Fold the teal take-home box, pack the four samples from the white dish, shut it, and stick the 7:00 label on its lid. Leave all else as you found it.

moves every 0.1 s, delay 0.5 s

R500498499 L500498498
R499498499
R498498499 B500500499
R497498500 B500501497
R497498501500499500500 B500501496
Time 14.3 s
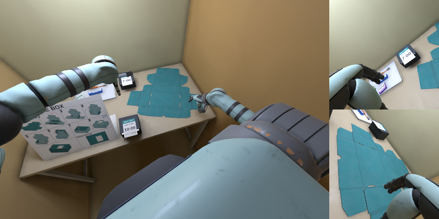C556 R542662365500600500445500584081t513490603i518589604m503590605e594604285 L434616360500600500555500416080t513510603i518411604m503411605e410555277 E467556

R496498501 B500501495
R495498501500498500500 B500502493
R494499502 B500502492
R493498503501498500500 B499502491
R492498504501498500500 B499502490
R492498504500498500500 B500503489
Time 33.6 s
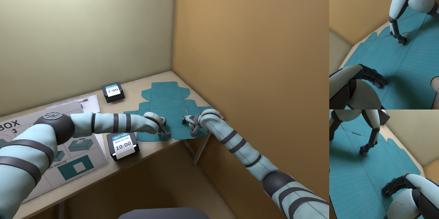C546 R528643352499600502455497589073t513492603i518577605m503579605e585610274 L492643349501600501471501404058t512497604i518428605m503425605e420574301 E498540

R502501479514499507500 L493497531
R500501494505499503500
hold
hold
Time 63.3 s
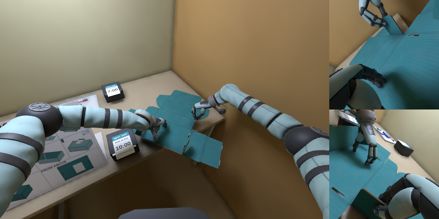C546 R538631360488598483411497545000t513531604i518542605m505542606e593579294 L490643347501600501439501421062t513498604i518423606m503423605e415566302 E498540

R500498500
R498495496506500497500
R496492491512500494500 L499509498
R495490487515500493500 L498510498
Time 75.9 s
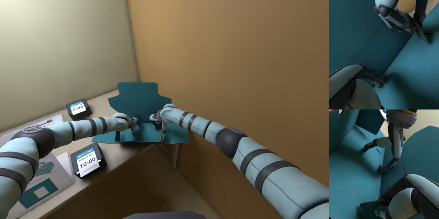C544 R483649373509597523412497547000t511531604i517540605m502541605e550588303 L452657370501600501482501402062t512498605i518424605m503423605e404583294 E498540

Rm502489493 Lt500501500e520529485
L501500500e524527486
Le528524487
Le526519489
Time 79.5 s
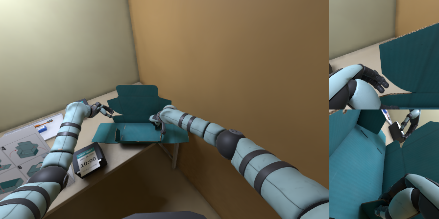C543 R482651374509597524412496547000t510531604i517540605m503541604e548589304 L418635384562578513537486408036t513485604i518436605m503437605e410603284 E498540

L503503484496488503500
L507500478496485503500
L511499476497483502500
L516499478498482501500
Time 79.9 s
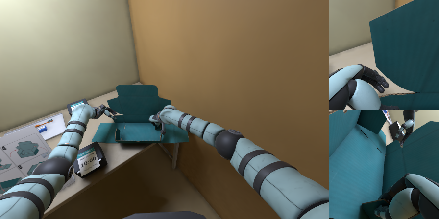C543 R483651374509597524412496547000t510531604i517540605m503540603e548589304 L419644385561578513538485409036t513485604i518436605m503437605e413602286 E498540

L520500482499481500500
L523500486500482500500e523516484
L526500490500483500500i500501500m500502499e519511489
L528500495501484498500i500503500e517507494
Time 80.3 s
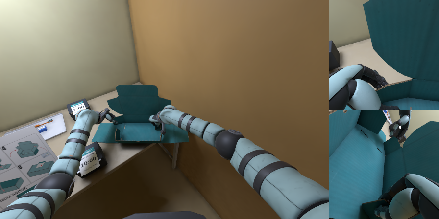C543 R483651374509597524412497547000t510531604i517540605m503540603e548589304 L422645377554581521557483420037t513485604i518436605m503435606e415613275 E498540

L530500499504486497500m500504499e515504496
L533501505509488494500i500509499m500506499e509503496
L533502509513489491500i501512499m501508499e502501498
L529502512518490490500i501513499m501508499e495500499
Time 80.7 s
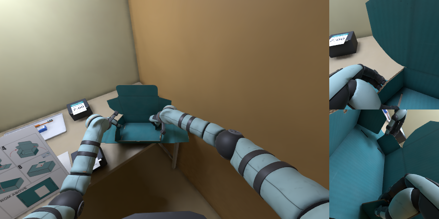C543 R483651374509597524412497547000t510531604i517540605m503540603e548589304 L431645370546582536578483439039t513485604i518432606m503434606e424620267 E498540

L527503515522491489500i501516499m501511499e497500500
Rm500495497 L522503516522494488500i501516499m501512499
L513502515519497490500i501512498m500505499
L507503510511499494500m500498500
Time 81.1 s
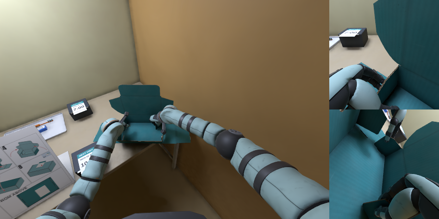C543 R484651375510597524412497547000t511529604i517540605m504538602e549589304 L441645371541573555588484455043t512485604i517428605m503430605e428622265 E498540

L500502502502501499500i501504499m500495501
L493498492491504506500i500500501
L488494485482508512500i500498501
L485489484480513516500i500496501
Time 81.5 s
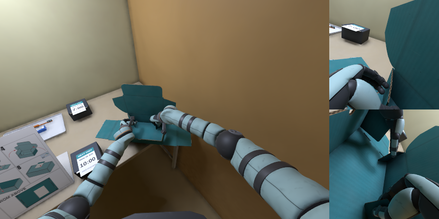C543 R483651374509597524412497547000t513529604i517540605m505536602e547589303 L449644378543545578590483460030t512485604i518442605m504442604e428622264 E498540

L484487487482518517500i500495501
L484487491485522517500i500494501
L486487494489524517500
L489488497493525516500
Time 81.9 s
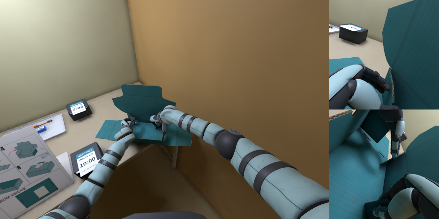C543 R483651374509597524412497547000t513529604i517540605m505537602e548589303 L447644375543557570589486457032t512485604i518444604m504437605e426622264 E498540

L492490500496527514500
L493491502497528513500
L494491501498528513500i500499500
L494490501498527514500
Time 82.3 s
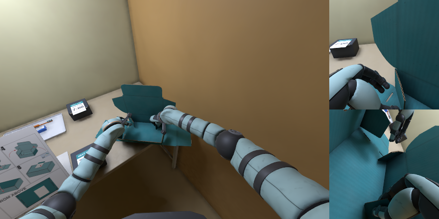C543 R483652374509597524412497547000t513529604i517540605m505537602e548589303 L441639369541581541574496433035t512485604i518438606m504437605e413617267 E498540

L494491501498527513500
L495492502499528512500
L496494503500529511500
L498496505503529508500
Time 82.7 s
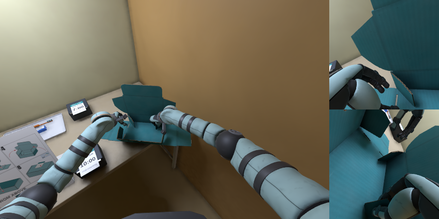C543 R483652374509597524412497547000t513529604i517540605m505537602e548589303 L438636368535591521540506409035t512485604i518437606m504437605e401609271 E498540

L499498507505530506500
L499500508505530505500
L499501508505530504500
L500500507506530504500
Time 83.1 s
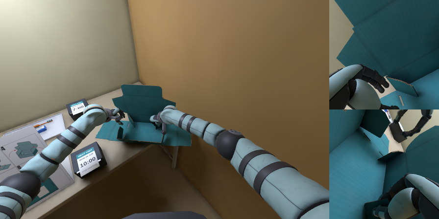C543 R483652374510597524412497547000t513529604i517540605m505537602e548589303 L436633369522597508497508400036t512485604i518436606m504437605e393599276 E498540

L500500507506530505500
L500501508506531505500
L500501507505529504500
L501500504503517502500
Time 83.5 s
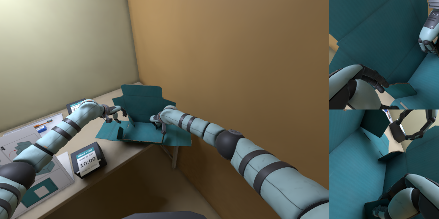C543 R483652374510597524412497547000t513529604i517540605m505537602e548589303 L436633372517598506453514413036t512485604i518436606m504437605e393593281 E498540

L500499501
hold
L499499500500500501500
L503501500501499503500t500497500i500504500m500503500
